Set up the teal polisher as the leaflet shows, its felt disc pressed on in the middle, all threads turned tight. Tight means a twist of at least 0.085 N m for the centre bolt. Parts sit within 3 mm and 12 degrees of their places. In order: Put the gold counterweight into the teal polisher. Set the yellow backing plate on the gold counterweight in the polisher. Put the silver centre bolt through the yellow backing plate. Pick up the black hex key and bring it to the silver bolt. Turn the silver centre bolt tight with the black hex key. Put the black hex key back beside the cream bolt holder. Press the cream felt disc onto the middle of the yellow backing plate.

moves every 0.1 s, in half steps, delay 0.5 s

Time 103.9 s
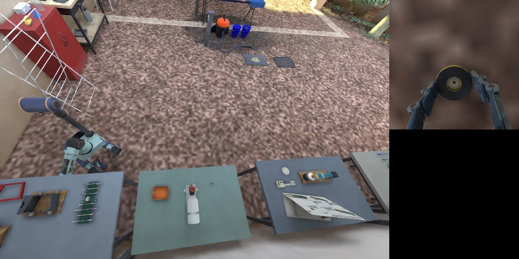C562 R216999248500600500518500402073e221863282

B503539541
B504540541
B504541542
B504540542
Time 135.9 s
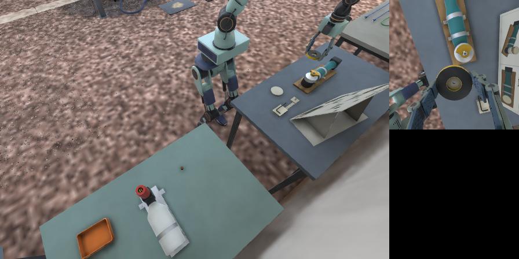C558 R665657467500600500558499419073e590555502

R502524498498514498500
R500508500500504500500
R500500500
hold
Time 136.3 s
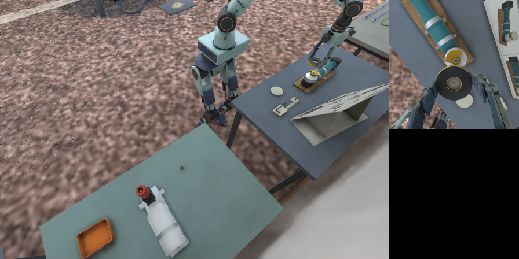C558 R672669464499600500524500403073e602564501

R502500500
R518506501
R534514502
R534524502
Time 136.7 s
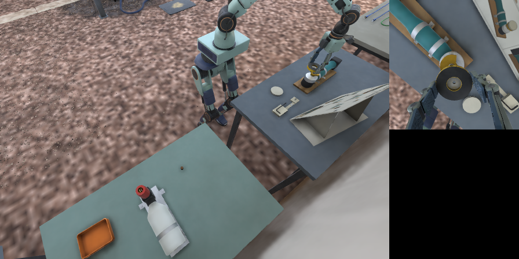C558 R674675463500600500510500400073e605567501

R522530502
R510524501
R502514500
hold
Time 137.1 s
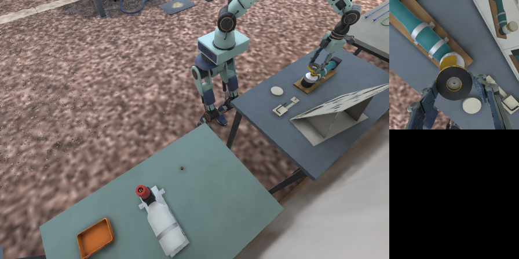C558 R675676463500600500510500400073e606568501

hold
R498506502500458500500
R498506502500416500500
R496506500502400500500
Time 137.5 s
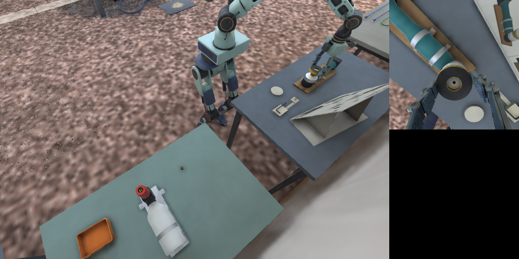C558 R680681463499600500510500401073e611573500

R498506500502404500500
R498506500500440500500
R498506500500478500500
hold
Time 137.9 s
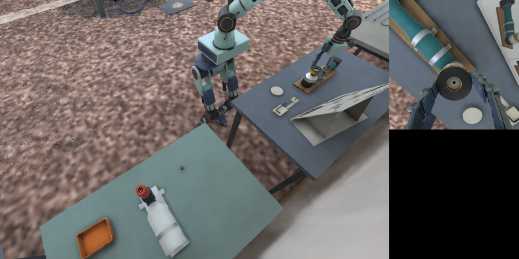C558 R681681463500600500522500402073e610573500

hold
R496506500500456500500
R496506500500414500500
R496506500500396500500
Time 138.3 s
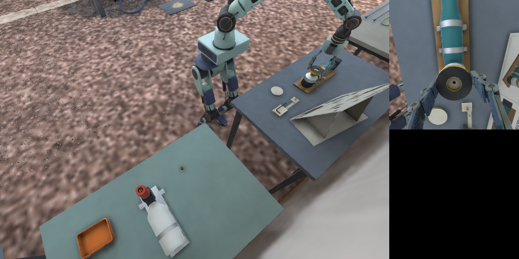C558 R680681464501600500575499434073e608572495

R498506500500404502500
R498506500500438502500
hold
hold
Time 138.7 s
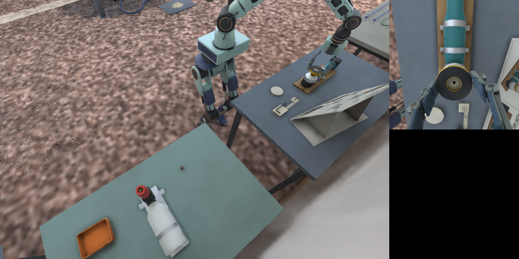C558 R680681464501600500583499444073e608571494

hold
R500506502
R500510502
R500510502
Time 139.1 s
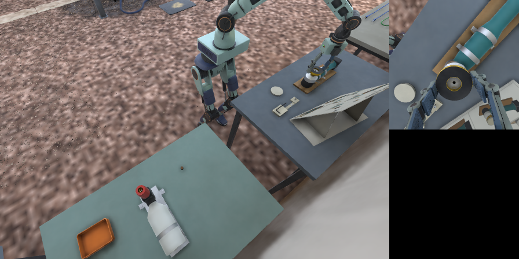C558 R680682463500600499600500505073e606571490

hold
hold
hold
R500504502502500500527
hold
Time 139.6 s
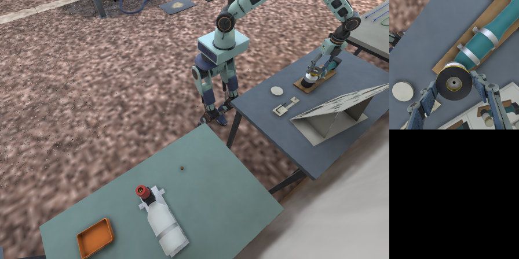C558 R680683463500600499600500506073e607572490

hold
hold
hold
hold
hold
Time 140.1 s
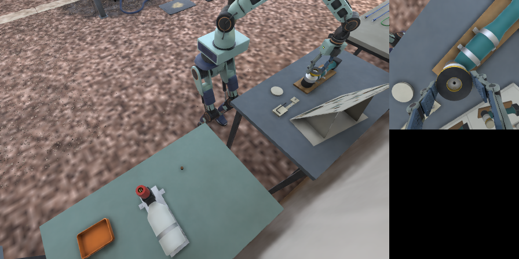C558 R680683464500600500600500506079e607572489

hold
R500468498
R498438496
R481426481500508500500
R465438459500518500500
R447472436500524500500
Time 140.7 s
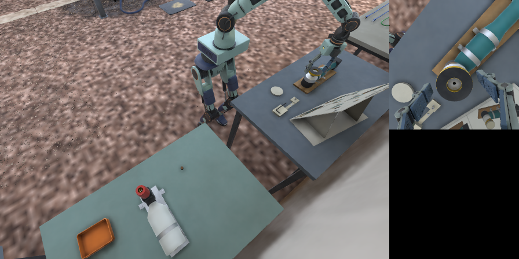C558 R680683464500600500600500506100e607572489

R433512423500526502460
R432540421500528502460
R435554423500530500460
R445570436500528500460
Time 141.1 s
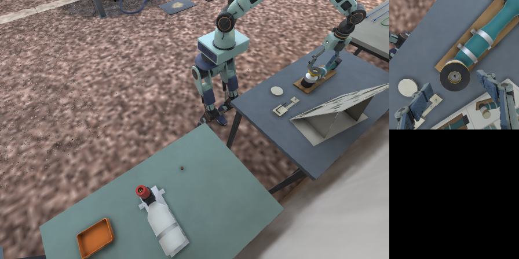C558 R678673462501600500600499504100e603568490

R452584446500528500466
R465588459500524500500
R472586470500520500500
R487570485498512500500
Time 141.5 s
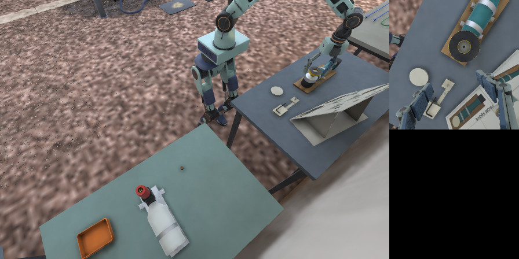C558 R665673446500600500599500484092e597564485

R494552496498506500500
R500526500
R500508500
hold
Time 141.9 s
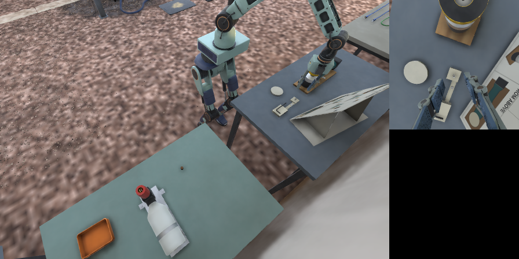C558 R655690434500600500593500464046e598569478

R500500500
R500502500500500500474
R500518500
R502532500
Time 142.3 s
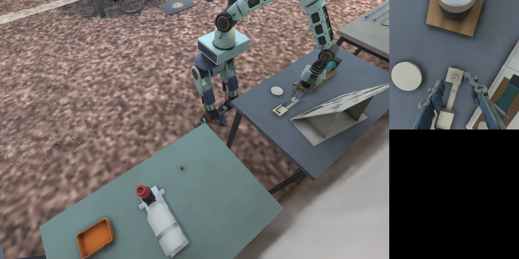C558 R653701432500600500591500459046e602575475

R502536500
R500528500
R498516500
hold
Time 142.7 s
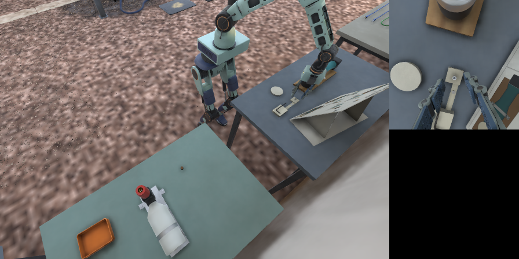C558 R653702432501600500591499459041e602575475

hold
R500504500
R500506500
hold
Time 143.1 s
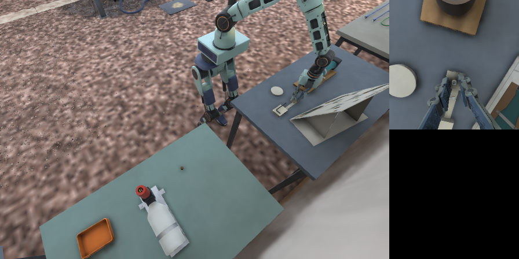C558 R653709432500600500591500459020e604578473

hold
R500496500
R500488500500500502490
R500488498500500500486
hold
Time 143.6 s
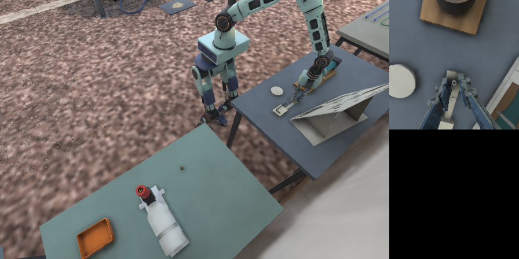C558 R653709432501600500591499459020e604579473

hold
hold
hold
R500464502500498500500
R504428506500490500500
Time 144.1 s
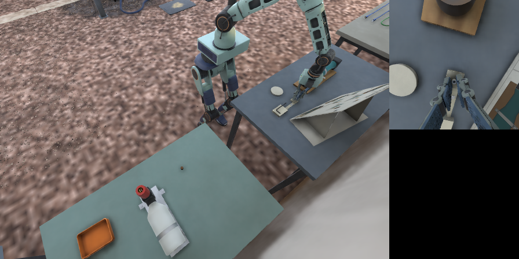C558 R653707432500600500591499459008e604578473

R520406522500470500500
R539404543500450502500
R556410562500436502500
R563422575502430500500
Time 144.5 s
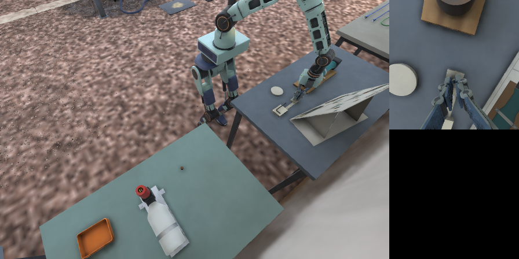C558 R653707432500600500591500459008e604578473

R565430575502428500500
R569430577502426500500
R567438577500434500500
R561454569500446500500
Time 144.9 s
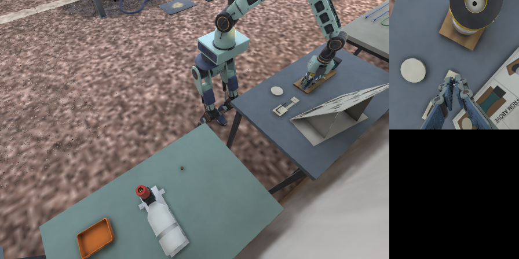C558 R659687438500600499599500485008e599569479

R539496545502464500500
R515534517502482500500
R504536502
hold
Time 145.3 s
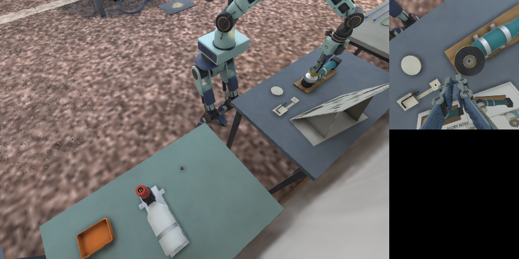C558 R673671455500600500593500538008e598566485

hold
R498500500
R500502500
R500516500
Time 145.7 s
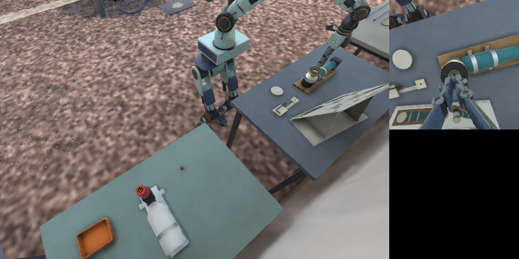C558 R680672463500600500581500558008e602568487

R502528500
R500522500
R500508500
hold
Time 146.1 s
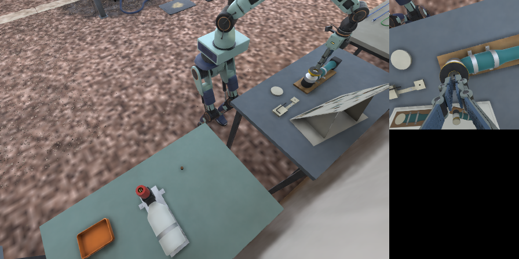C558 R680672463500600500581500558008e602569487

hold
R500504500
R500510500
R500512500
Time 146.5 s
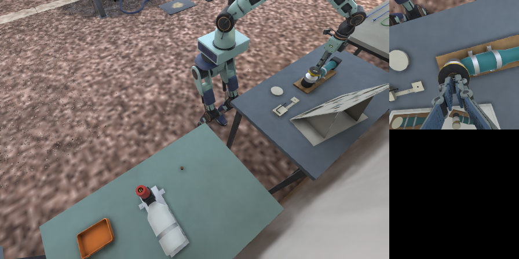C558 R680676463500600500581500558008e604570486

R500512500
R500508500
hold
hold
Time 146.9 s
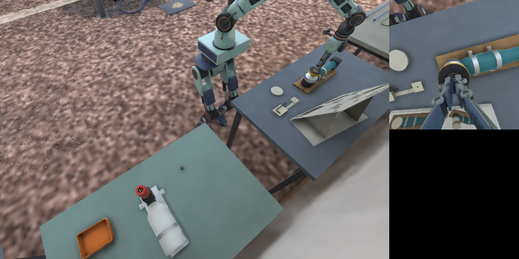C558 R680677463500600500581500558008e604570486

R500504500
hold
R500506500
hold
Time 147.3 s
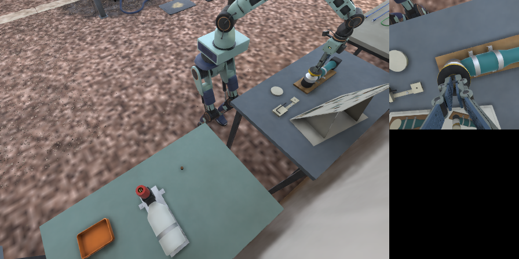C558 R680679463500600500581500558008e604571486

hold
R500504498
R500502498500500500504
hold
R500502500
R500502500
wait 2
R500502500500500500510
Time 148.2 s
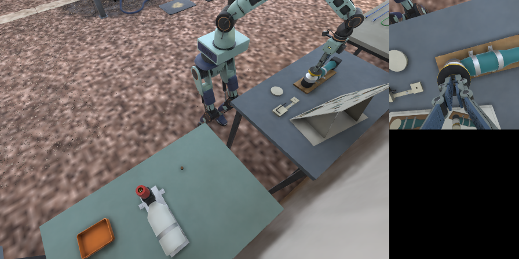C558 R680679463501600500581499558009e604571486

R500498500
R500490500
R496462496504504502500
R487440489508512507538
R456460465519530511500
R424498440533548516500
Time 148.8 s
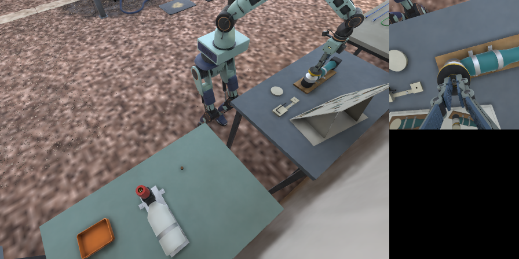C558 R680679463501600500581499558013e604571486

R409528425545560515500e471530406
R409538427549568512500e462538393
R413542431554572506500
R413542431556574500500
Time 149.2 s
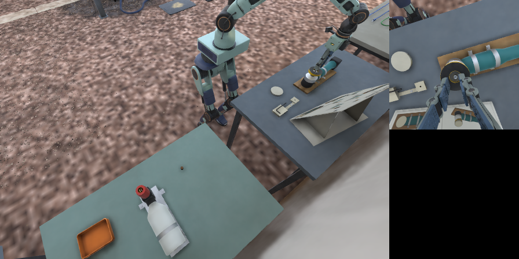C558 R679671462499600503584500555027e602569485

R413542429557574492500
R415542428553574484500
R417542428548572477500
R417544428544568473500
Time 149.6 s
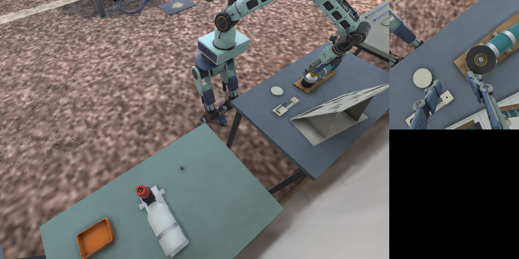C558 R661675448496594534599499515060e596574468

R423548432536560471500
R438552445526550474500
R460556467515534483500
R485552487507518490500
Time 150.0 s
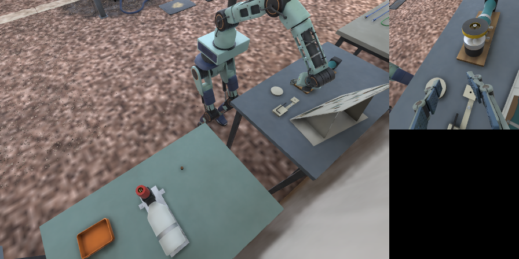C558 R643684432528572563592499460060e579584445

R498534496
hold
hold
hold
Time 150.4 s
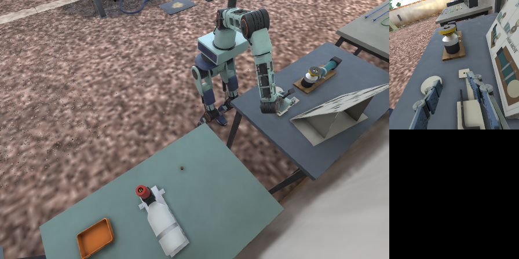C558 R626695418569544558564500423060e555598430

R511506509500500500460
R523514518
R527522520
R521528516498500498500
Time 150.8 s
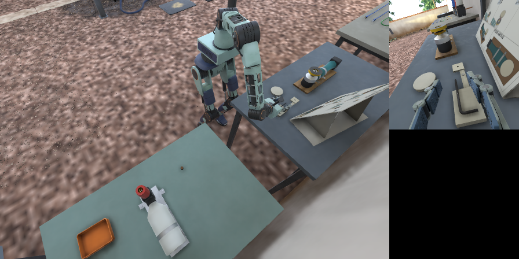C558 R624702416575539553558500418060e551605427

R511530509
R504526502500502500479
R502514500
hold
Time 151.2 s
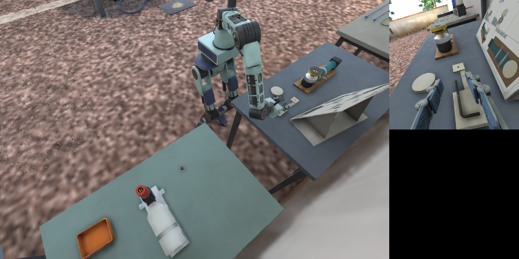C558 R627703418575539553558500419047e552605427

hold
hold
hold
hold
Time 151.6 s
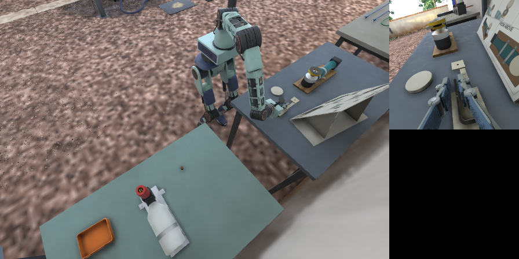C558 R629709420576538553558499418014e553610426

hold
R500466500498496502500
R504432504493486508500
R522414524480462521500
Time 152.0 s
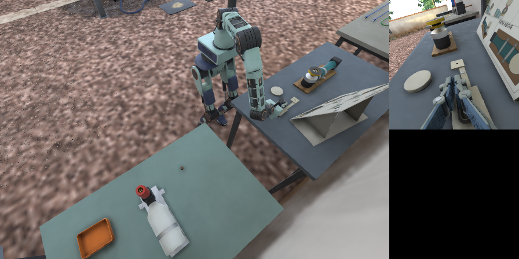C558 R630710420576539553557499418004e553610426

R541418545467438534500
R554434556455426537500
R560450559450422530500
R560460557446422522500
R558462554443422516500
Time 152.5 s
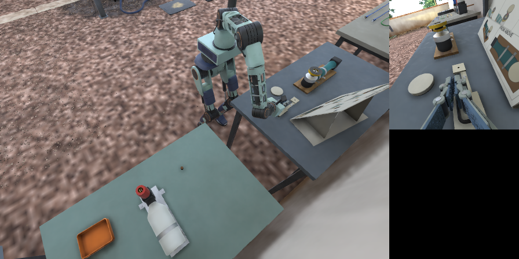C558 R630703420573541555561498420004e555603428

R556462552441422506500
R558462552442422498500
R558464552443424488500
R562462553445424478500
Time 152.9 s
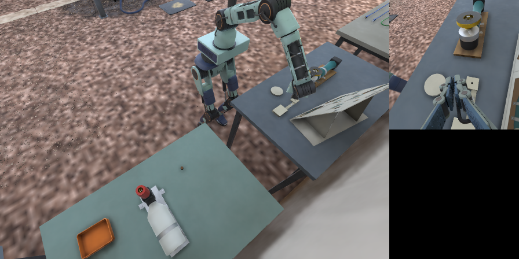C558 R640688431528573562592498461004e579585444

R564458555450424470500
R568458557454424465500
R570464561463430463500
R568478559471438464500
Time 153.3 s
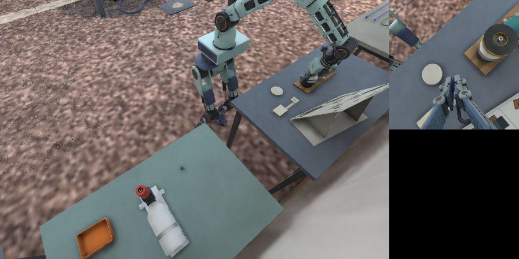C558 R653679443495595530598499520004e593572467

R547508540482456473500
R523534518491474481500
R508532505
hold
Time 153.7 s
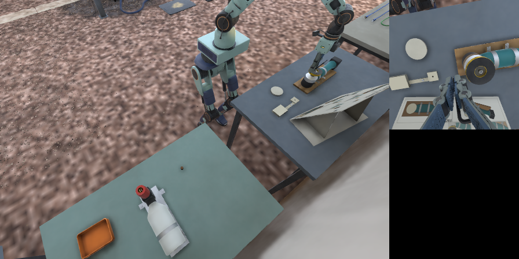C558 R667671455510599491571499571004e589558487

hold
R498500498500500500500
hold
R500500500
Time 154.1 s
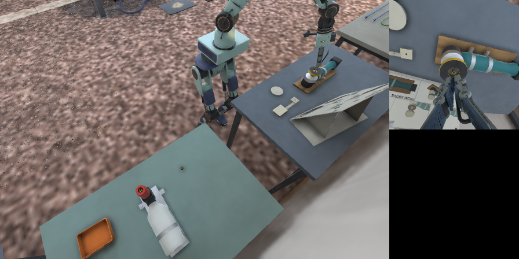C558 R677671464535592484542500591004e585554493

R500500500
R498508498
R496516496
R498518498
